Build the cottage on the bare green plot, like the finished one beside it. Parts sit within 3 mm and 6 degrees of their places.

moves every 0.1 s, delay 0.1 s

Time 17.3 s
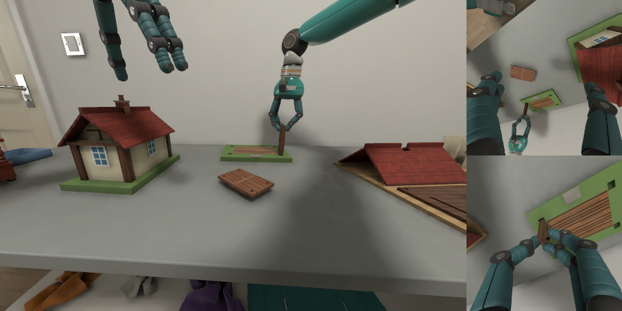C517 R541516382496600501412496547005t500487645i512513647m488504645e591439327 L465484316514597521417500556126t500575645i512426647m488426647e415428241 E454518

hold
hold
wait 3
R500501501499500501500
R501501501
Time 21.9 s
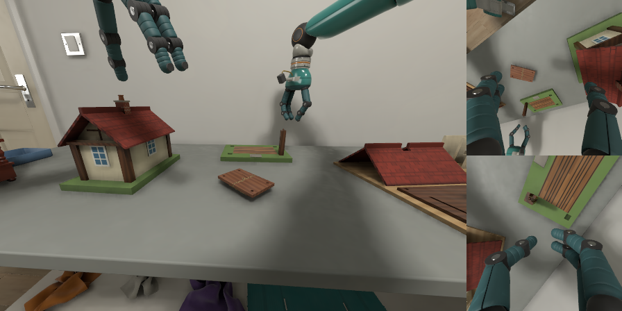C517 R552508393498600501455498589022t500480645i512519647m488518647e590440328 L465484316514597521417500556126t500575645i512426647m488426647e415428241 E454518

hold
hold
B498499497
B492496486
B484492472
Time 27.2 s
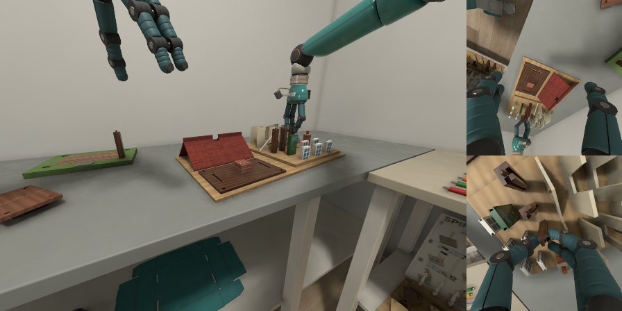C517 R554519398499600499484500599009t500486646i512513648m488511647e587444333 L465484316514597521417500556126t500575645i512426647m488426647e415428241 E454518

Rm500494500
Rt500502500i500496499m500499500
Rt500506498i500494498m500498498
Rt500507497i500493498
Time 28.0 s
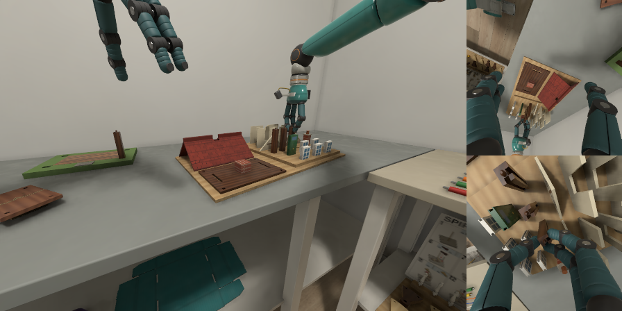C517 R554519398499600500484500599005t500486645i512513647m488504645e587444333 L465484316514597521417500556126t500575645i512426647m488426647e415428241 E454518

R501499500
R501494500
R500488500
R499478500
R499469499
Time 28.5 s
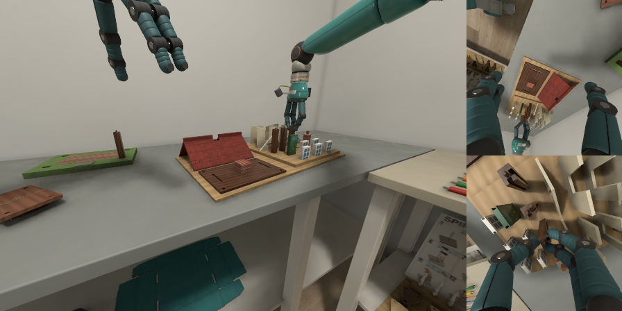C517 R554515398499600499484500599005t500486646i512513648m488504645e587443332 L465484316514597521417500556126t500575645i512426647m488426647e415428241 E454518

R499459499500501500500
R497452499500502500500
R491450498500503500500
R482456495500506500500
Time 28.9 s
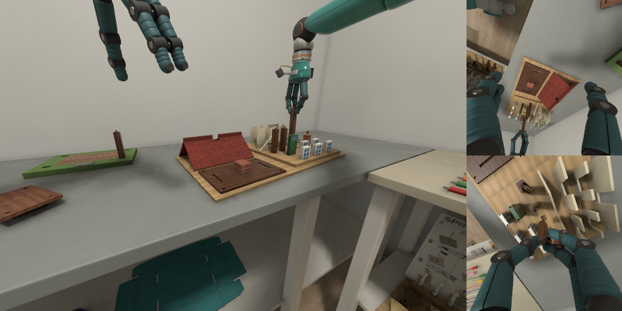C517 R553496398499600500485500599005t500486646i512513648m488504645e587441331 L465484316514597521417500556126t500575645i512426647m488426647e415428241 E454518

R469475492500510500500
R460493490500513500500
R465504492500512500500
R476508495500508500500
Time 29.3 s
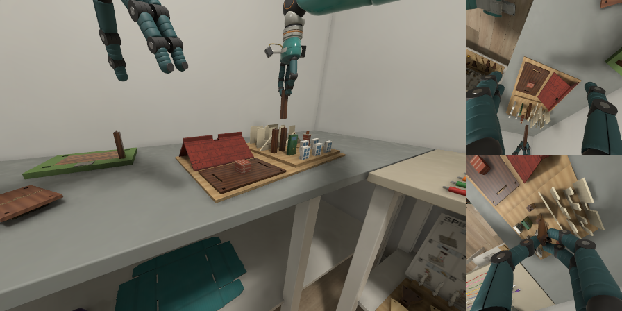C517 R539487394499600500501500600005t500486646i512513648m488504645e583444335 L465484316514597521417500556126t500575645i512426647m488426647e415428241 E454518

R488506497500504500500
hold
hold
hold
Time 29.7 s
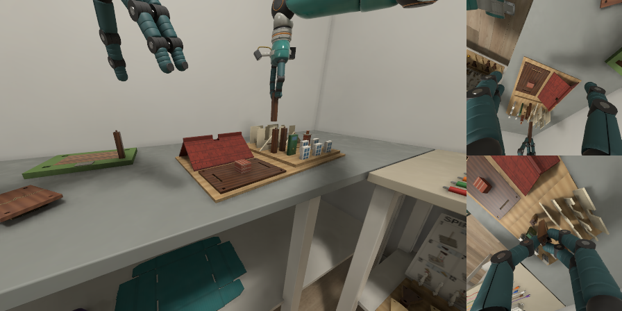C517 R535489393499600500506500600005t500486646i512513648m488504645e582445336 L465484316514597521417500556126t500575645i512426647m488426647e415428241 E454518

B502501504
B508504514
B515508527
B523512541
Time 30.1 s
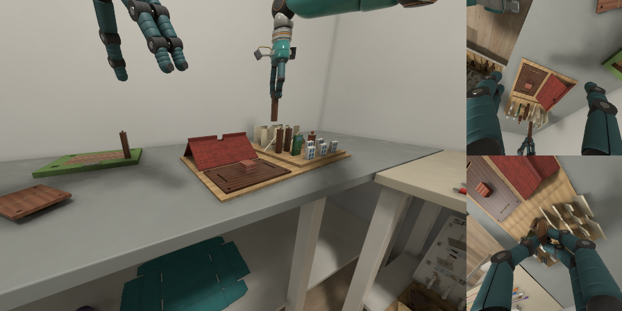C517 R535489393499600500506500600005t500486646i512513648m488504645e581445336 L465484316514597521417500556126t500575645i512426647m488426647e415428241 E454518

B529516554
Rt500504498i500491496 B534519563
B537521569
B538522571
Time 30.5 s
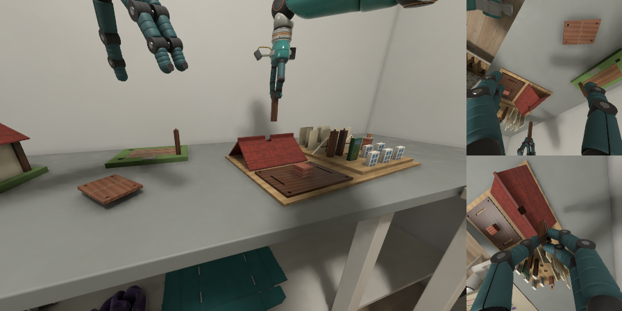C518 R535489393499600500506500600005t500486646i512512647m488504645e582445336 L465484316514597521417500556126t500575645i512426647m488426647e415428241 E454518

B537521571
B535520567
B532518561
B528516552
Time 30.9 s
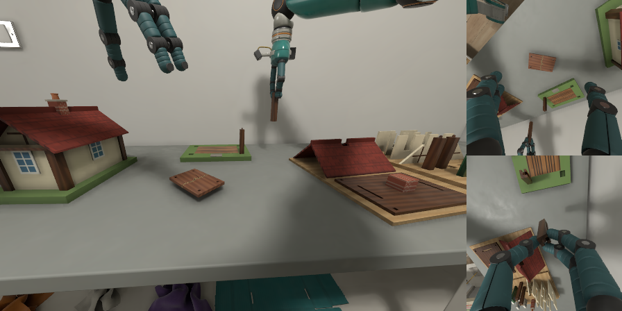C518 R535489393500600500506500600005t500486646i512512647m488504645e582445336 L465484316515597521417500556126t500575645i512426647m488426647e415428241 E454518

B522512540
B514507526
B506503512
hold
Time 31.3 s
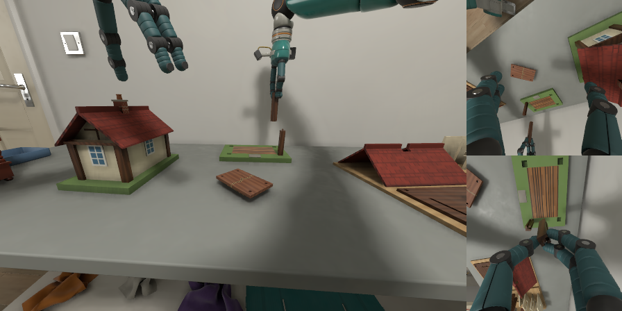C518 R535489393500600500506500600005t500486646i512512647m488504645e582445336 L465484316515597521417501556126t500575645i512426647m488426647e416428241 E454518

hold
hold
hold
R493504498500502500500
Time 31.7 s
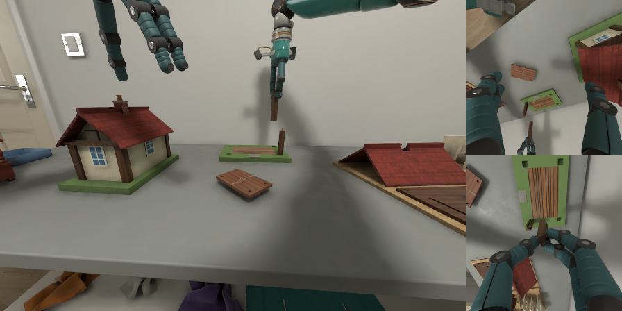C517 R535489393499600500506500600005t500486646i512512647m488504645e582445336 L465484316514597521417500556126t500575645i512426647m488426647e415428241 E454518

R485508496501505500500
R474515494501509501500
R465520491501512501500
R461523489501513500500
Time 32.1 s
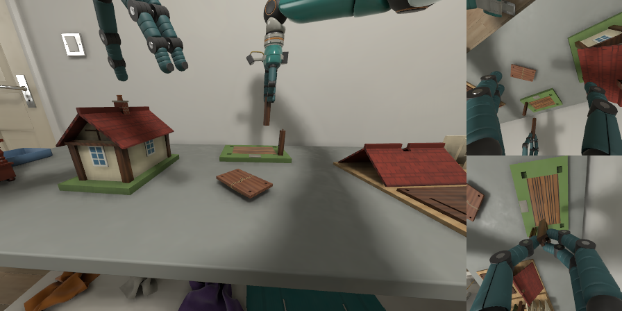C517 R525495390499600502519499598005t500486646i512512647m488504645e579448338 L465484316514597521417500556126t500575645i512426647m488426647e415428241 E454518

R460523489501514500500
R459523489501514501500
R459523490501514501500
R461523490502513501500
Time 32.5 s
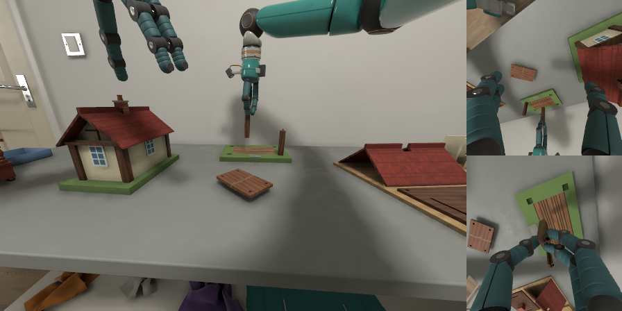C517 R507505385499600503539497592005t500486646i512512647m488504645e570455344 L465484316514597521417500556126t500575645i512426647m488426647e415428241 E454518

R466523491502512501500
R477521494501508501500
R489517497500504500500
R496510498
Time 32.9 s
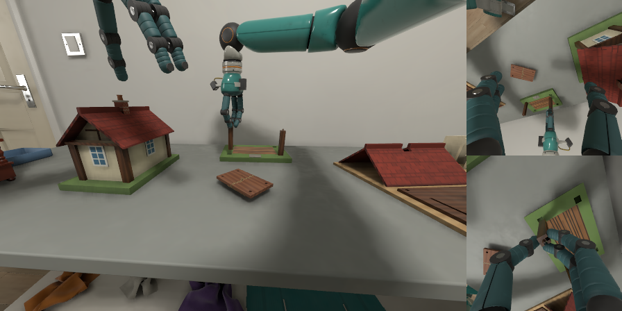C517 R496514382500600505550496586005t500486646i512512647m488504645e564461346 L465484316514597521417500556126t500575645i512426647m488426647e415428241 E454518

hold
hold
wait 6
R501500500
hold
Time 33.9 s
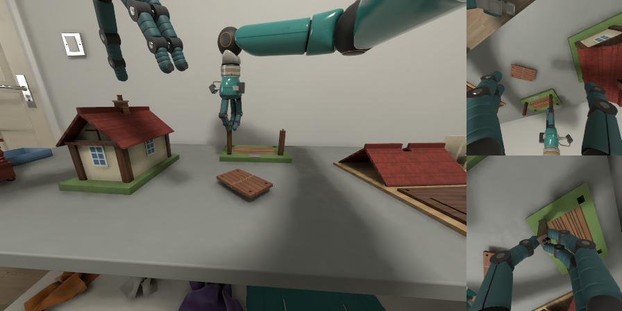C517 R496515382500600505551496586005t500486646i512512647m488504645e564461346 L465484316514597521417500556126t500575645i512426647m488426647e415428241 E454518

hold
hold
R499500501499500499500
R498500501497500499500
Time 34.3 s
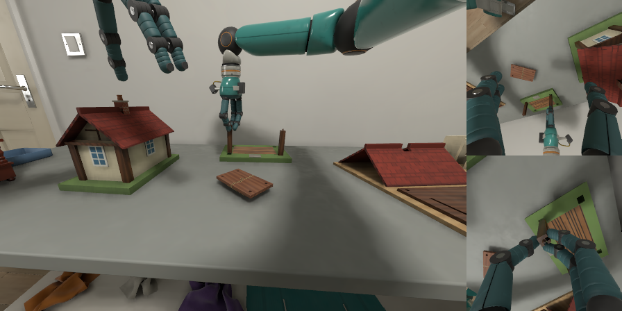C517 R496515382500600504551496586005t500486646i512512647m488504645e563461347 L465484316514597521417500556126t500575645i512426647m488426647e415428241 E454518

R498501500
hold
hold
hold
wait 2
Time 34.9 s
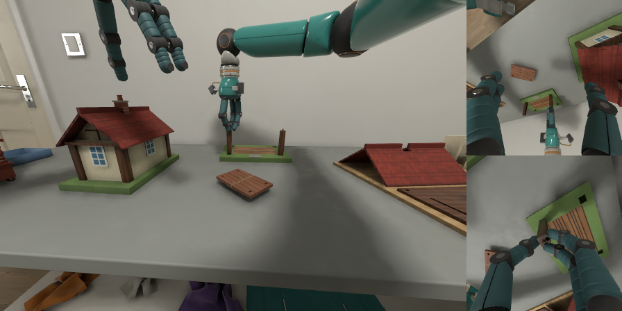C517 R496515382500600502550498586005t500486646i512512647m488504645e562462347 L465484316514597521417500556126t500575645i512426647m488426647e415428241 E454518

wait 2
R499501501499499499500
R499503501
R499504500
R500505500
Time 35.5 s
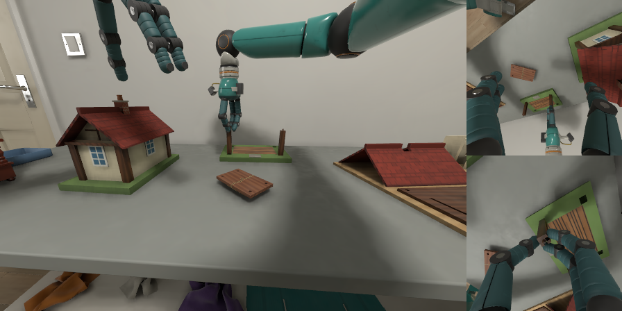C517 R496516382501600501550498587005t500486646i512512647m488504645e561462347 L465484316514597521417500556126t500575645i512426647m488426647e415428241 E454518

R500505500
R500506500e500498500
R500507500
hold
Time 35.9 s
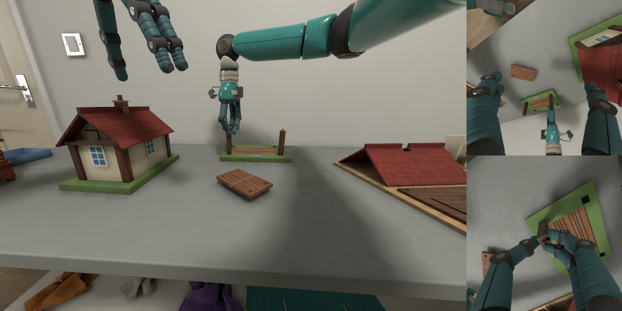C517 R495519382501600501550498587005t500486646i512512647m488504645e561462347 L465484316514597521417500556126t500575645i512426647m488426647e415428241 E454518

hold
hold
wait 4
Rt500503500i500496499
Rt500501500i500499500
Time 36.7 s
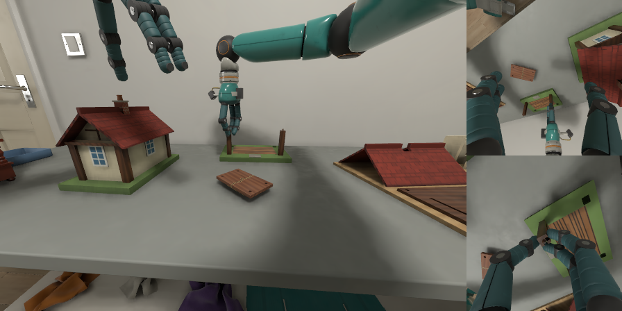C517 R495519382501600501550498587006t500485646i512512647m488504645e561462347 L465484316514597521417500556126t500575645i512426647m488426647e415428241 E454518

Rt500499500i500502500m500502500
Rt500497499i500503499m500503500
Rt500496499i500504499m500505500
Rt500493500i500506500m500511501
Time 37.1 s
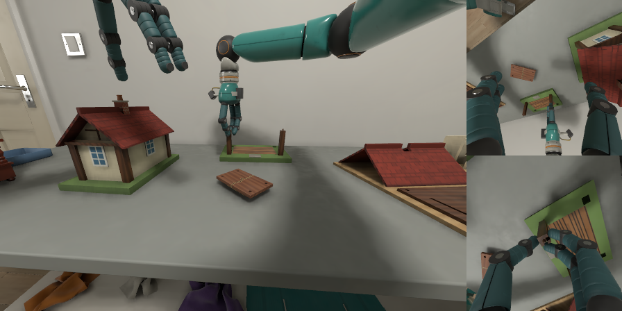C517 R496519382501600501550498587011t500483645i512515647m488507645e561462347 L465484316514597521417500556126t500575645i512426647m488426647e415428241 E454518

Rt500496500i500505500m500511501
Rt500499500i500503500m500509501
hold
hold
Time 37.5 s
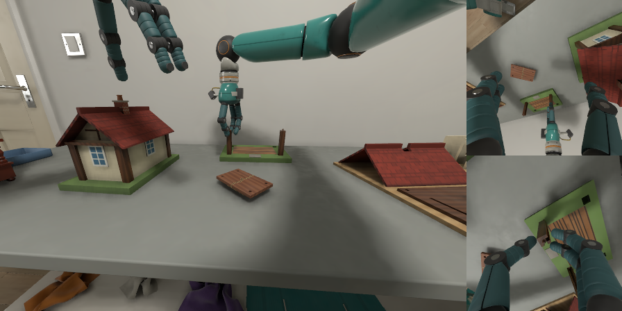C517 R496519382501600501550498587022t500480646i512519647m488518646e561462347 L465484316514597521417500556126t500575645i512426647m488426647e415428241 E454518

hold
Rm500501500
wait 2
R500492500
R502482500
R509472501500498500500
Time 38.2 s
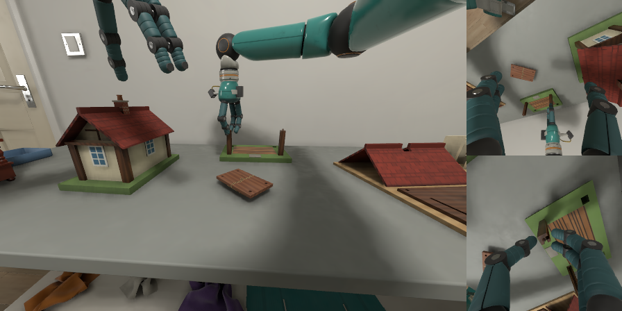C517 R496515382501600501550498587022t500480646i512519647m488519646e561461347 L465484316514597521417500556126t500575645i512426647m488426647e415428241 E454518

R520469501500494500500
R533480502500490500500
R544495504499488500500
R549501504499487500500
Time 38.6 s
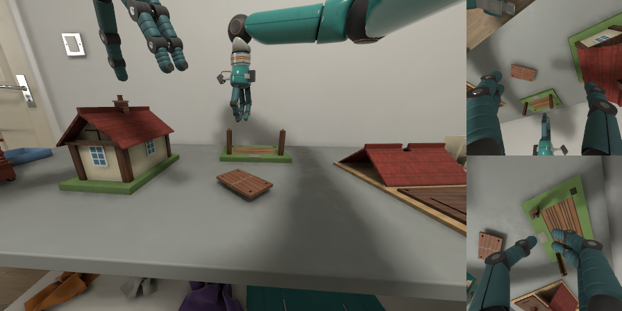C517 R509507383501600501538499593022t500480646i512519647m488519646e572454343 L465484316515597521417500556126t500575645i512426647m488426647e415428241 E454518

R550502504500486500500
R548501503500486500500
R545501503499487500500
R534501503499490500500
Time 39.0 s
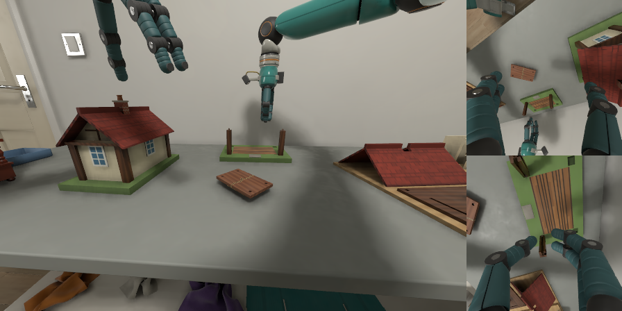C517 R530508385500600501518499598022t500480646i512519647m488519646e585444334 L465484316515597521417500556126t500575645i512426647m488426647e415428241 E454518

R522501502500493500500
R511501501
hold
hold
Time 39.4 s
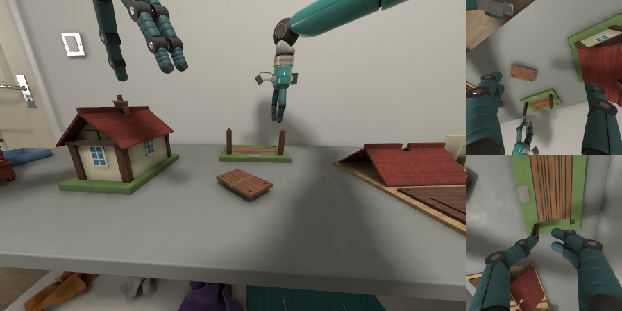C517 R536508386500600501512499599022t500480646i512519647m488519646e587441331 L465484316514597521417500556126t500575645i512426647m488426647e415428241 E454518

hold
R500500500 B497498496
B489494485
B477489470
B465485455
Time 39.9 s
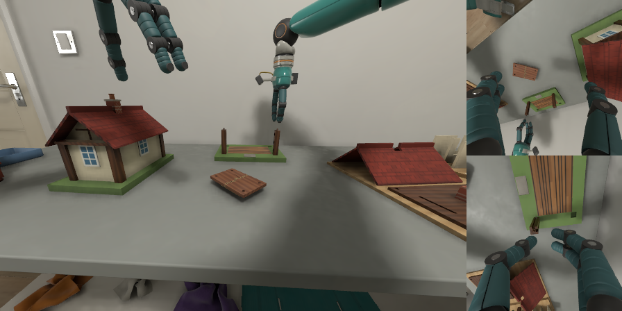C518 R536508386501600501512499599022t500480646i512519647m488519646e588441330 L465484316515597521417501556126t500575645i512426647m488426647e416428241 E454518

B456481444
B451478436
B448477432
B448478431
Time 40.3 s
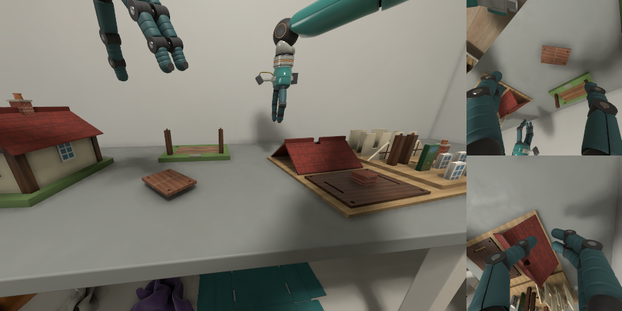C518 R536508386500600501512499599022t500480646i512519647m488519646e587441331 L465484316515597521417500556126t500575645i512426647m488426647e415428241 E454518

B451479436
B457481444
B466485455
B477489468
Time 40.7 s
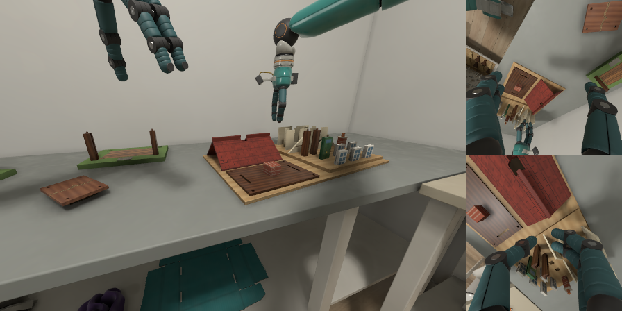C517 R536508386499600501512499599022t500480646i512519647m488519646e586441331 L465484316514597521417500556126t500575645i512426647m488426647e415428241 E454518

B488494483
hold
hold
hold
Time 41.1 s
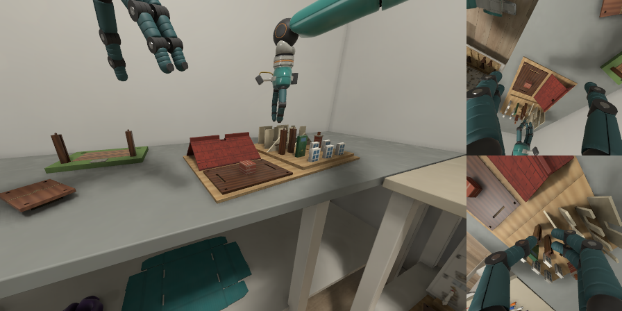C517 R536508386500600501512499599022t500480646i512519647m488519646e587441331 L465484316514597521417500556126t500575645i512426647m488426647e416428241 E454518

hold
hold
hold
hold
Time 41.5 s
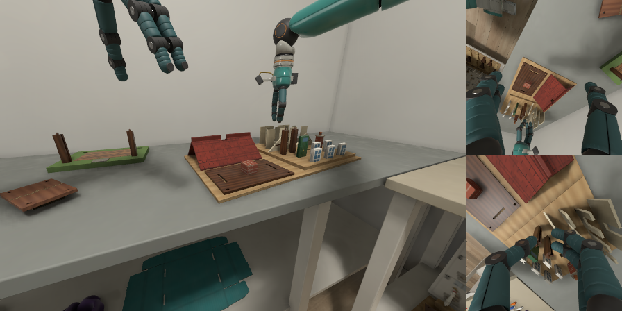C517 R536508386500600501512499599022t500480646i512519647m488519646e587441331 L465484316514597521417500556126t500575645i512426647m488426647e415428241 E454518

R509499501500497500500
R521499501500493500500
R535500501499489500500
R541503502499487501500
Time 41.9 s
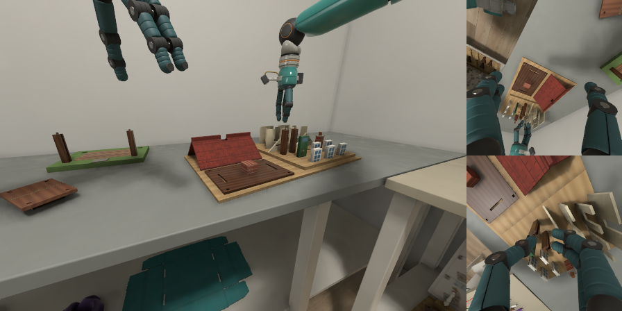C517 R545508386500600500502500600022t500480646i512519647m488519646e590437327 L465484316514597521417500556126t500575645i512426647m488426647e415428241 E454518

R530509502499491501500
R515515501499495500500
R505511500
hold
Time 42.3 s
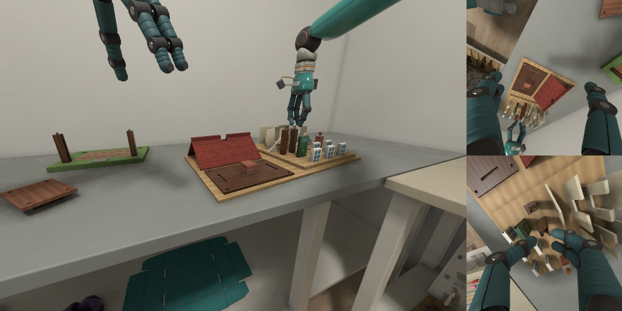C517 R554513387499600499493501600022t500480646i512519647m488519646e591435325 L465484316514597521417500556126t500575645i512426647m488426647e415428241 E454518

hold
R500500500
hold
hold
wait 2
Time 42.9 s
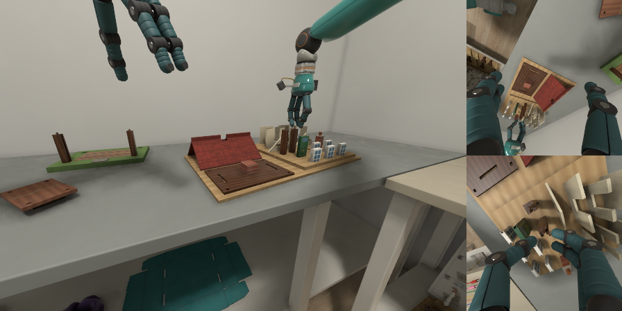C517 R554513387499600499493501600022t500480646i512519647m488519646e591435325 L465484316514597521417500556126t500575645i512426647m488426647e415428241 E454518

hold
R499500500
R498500500
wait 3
R499506500
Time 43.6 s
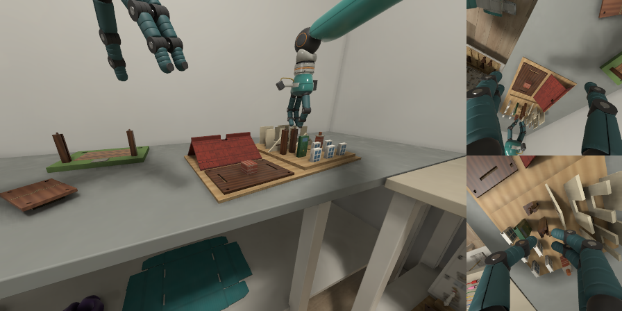C517 R553513387499600499493501600022t500480646i512519647m488519646e591435325 L465484316514597521417500556126t500575645i512426647m488426647e415428241 E454518

R498512500500499500500
R498515500
R499514499
R500508500
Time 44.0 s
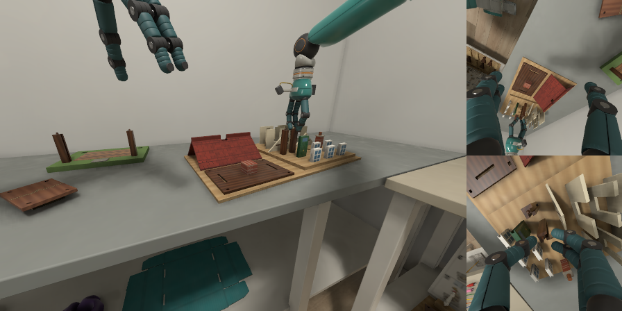C517 R552518387499600499492501600022t500480646i512519647m488519646e590437326 L465484316514597521417500556126t500575645i512426647m488426647e415428241 E454518

hold
hold
Rt500504500i500495500m500496500
Rt500505500m500495500
